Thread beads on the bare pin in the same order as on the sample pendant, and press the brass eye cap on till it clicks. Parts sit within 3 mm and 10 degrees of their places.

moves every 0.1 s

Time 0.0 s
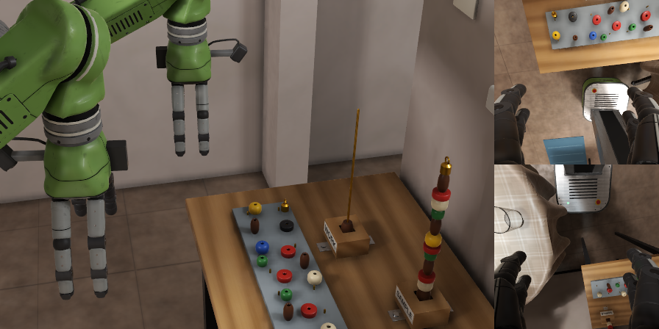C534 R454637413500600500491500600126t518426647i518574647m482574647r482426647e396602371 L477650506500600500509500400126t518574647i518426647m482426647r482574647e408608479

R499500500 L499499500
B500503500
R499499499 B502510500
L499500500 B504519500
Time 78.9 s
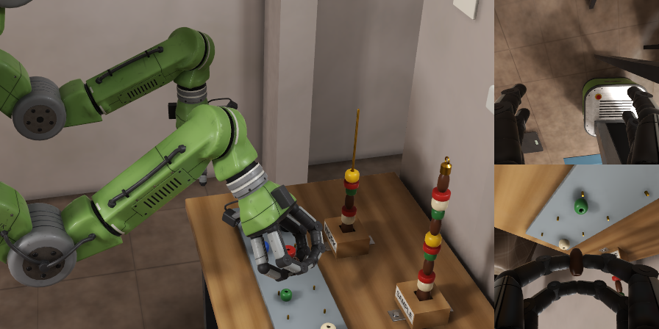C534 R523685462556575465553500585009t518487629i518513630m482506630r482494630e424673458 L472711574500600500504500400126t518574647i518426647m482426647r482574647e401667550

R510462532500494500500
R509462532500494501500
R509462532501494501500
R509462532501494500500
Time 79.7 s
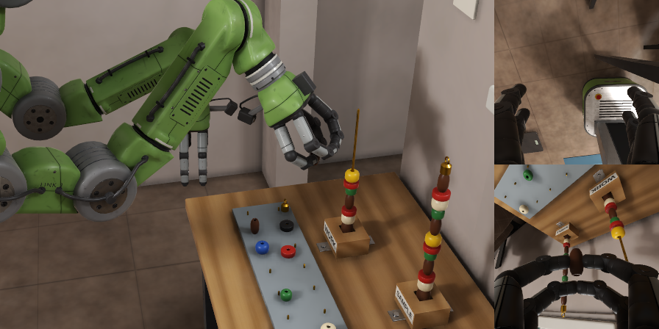C534 R532652491561576476536500593009t518487629i518513630m482506630r482494630e444655475 L472711574500600500504500400126t518574647i518426647m482426647r482574647e401667550

R510462531500494499500
R513464528500494499500
R517468524501495500500
R523479514501496500500
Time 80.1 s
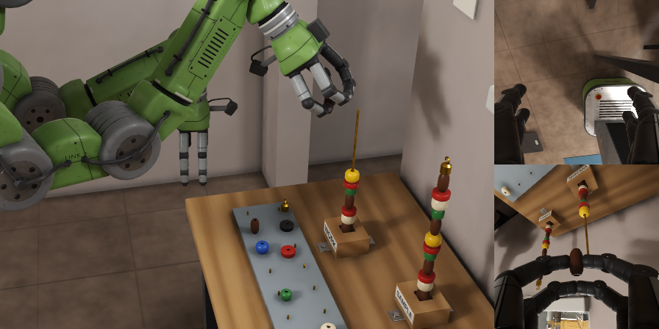C534 R538637504562576481528501596009t518487629i518513630m482506630r482494630e453642484 L472711574500600500504500400126t518574647i518426647m482426647r482574647e401667550

R527489504
R525497496
R518501494501499499500
R509502495
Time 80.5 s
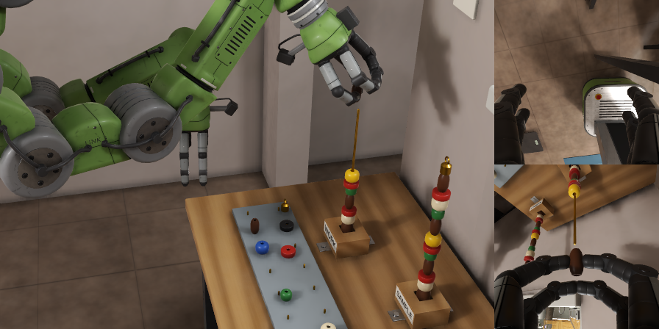C534 R549635505562576483526500596009t518487629i518513630m482506630r482494630e460637485 L472711574500600500504500400126t518574647i518426647m482426647r482574647e401667550

hold
hold
hold
hold
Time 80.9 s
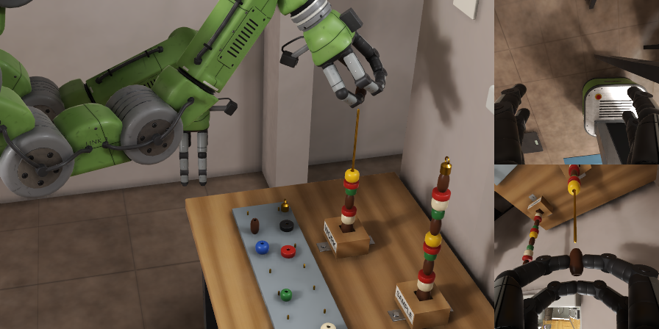C534 R549635505563576483526500597009t518487629i518513630m482506630r482494630e460638484 L472711574500600500504500400126t518574647i518426647m482426647r482574647e401667550

hold
hold
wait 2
R499504498
R499508498
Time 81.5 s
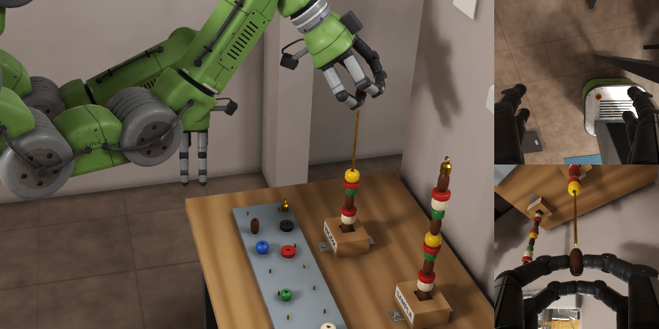C534 R549636504563576483526500597009t518487629i518513630m482506630r482494630e460638484 L472711574500600500504500400126t518574647i518426647m482426647r482574647e401667550

R499509498
R499506499
R499503499
hold
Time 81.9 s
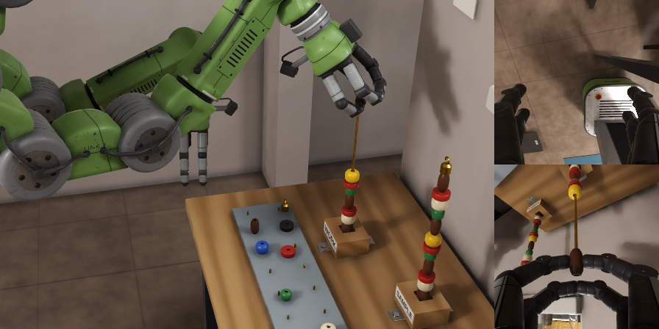C534 R549639504563576483526500597009t518487629i518513630m482506630r482494630e459641484 L472711574500600500504500400126t518574647i518426647m482426647r482574647e401667550

hold
R498506499
R498515499
R499525499
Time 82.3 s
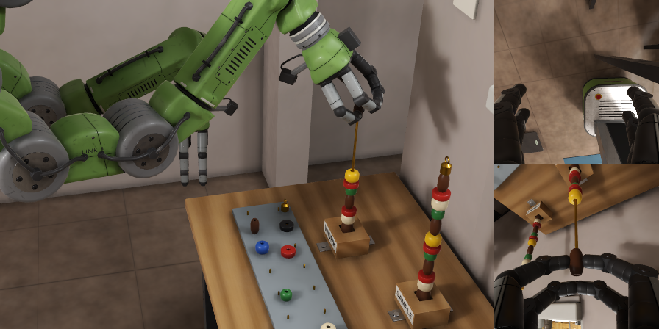C534 R549644504563576483526500597009t518487629i518513630m482506630r482494630e458643483 L472711574500600500504500400126t518574647i518426647m482426647r482574647e401667550

R499532500
R499536500
R499536499
R499533499
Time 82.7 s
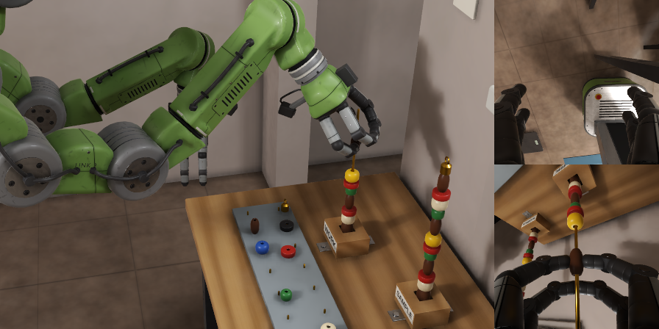C534 R549659504563576483526500596009t518487629i518513630m482506630r482494630e455652481 L472711574500600500504500400126t518574647i518426647m482426647r482574647e401667550

R499528499
R498519499
R498510500
R499504500
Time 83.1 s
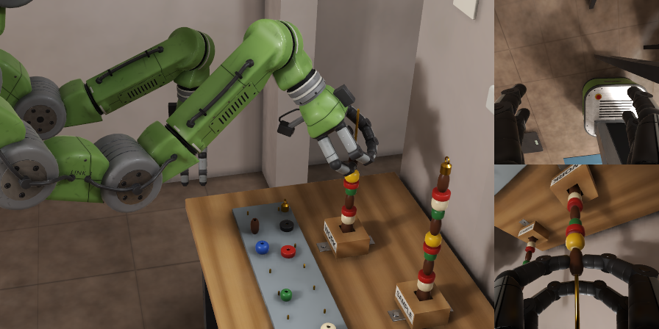C534 R549667505563576483526500597009t518487629i518513630m482506630r482494630e452656479 L472711574500600500504500400126t518574647i518426647m482426647r482574647e401667550

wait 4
R499499499
hold
R499498499
hold
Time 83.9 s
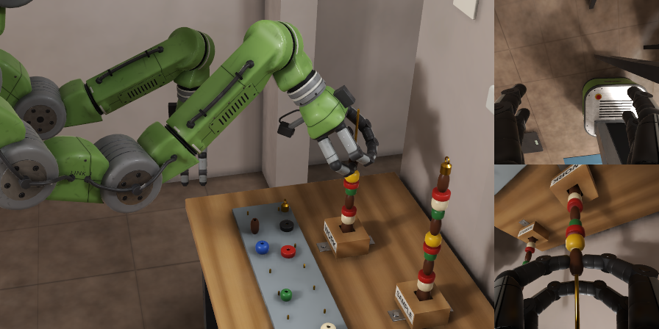C534 R549667505563576483526500597009t518487629i518513630m482506630r482494630e452656479 L472711574500600500504500400126t518574647i518426647m482426647r482574647e401667550

hold
hold
Rt500506497i500489494m500489493r500511493
Rt500499500i500499500m500499500r500501500
Ri500501500m500501500r500499500
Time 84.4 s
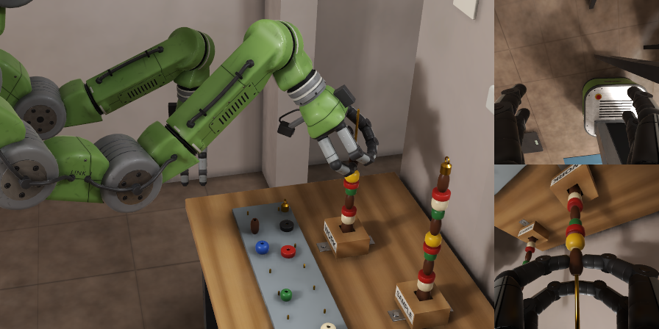C534 R549667505563576483526500597011t518486630i518513630m482506631r482494631e452656479 L472711574500600500504500400126t518574647i518426647m482426647r482574647e401667550

Rt500499499i500501500m500502500r500498500
Rt500499499i500502499m500502499r500498499
Rt500498500i500502500m500502500r500498500
Rt500492501i500509500m500512500r500488500
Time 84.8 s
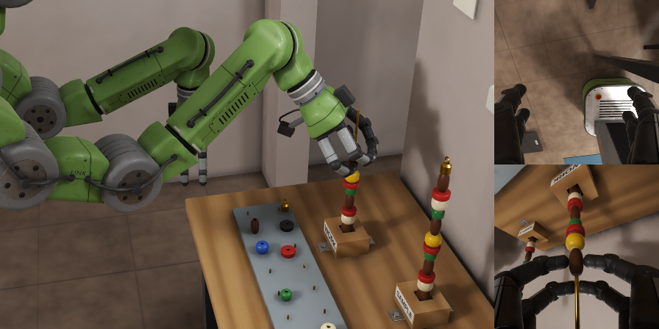C534 R549667505563576483526500597015t518484629i518516630m482508631r482492630e452656479 L472711574500600500504500400126t518574647i518426647m482426647r482574647e401667550

Rt500492501m500513500r500487500
Rt500496501i500505501
Ri500500501
Rt500501500i500498500
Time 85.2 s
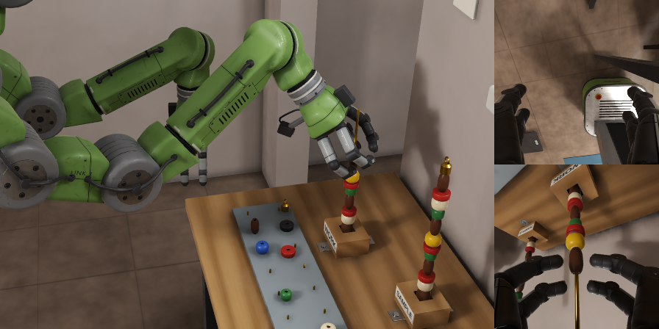C534 R549667505563576483526500597028t518478631i518522631m482521631r482479631e452656479 L472711574500600500504500400126t518574647i518426647m482426647r482574647e401667550

Rt500501500
hold
hold
R490500502
R480500504
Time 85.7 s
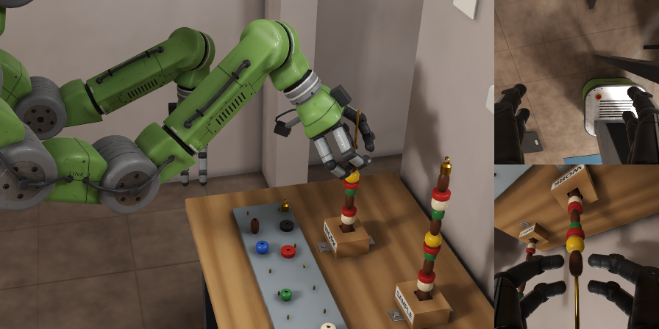C534 R546667505563576483526500597026t518479631i518521630m482521631r482479631e451657479 L472711574500600500504500400126t518574647i518426647m482426647r482574647e401667550

R467501504
R458505501499501500500
R463515485499502500500
R474524467500502500500
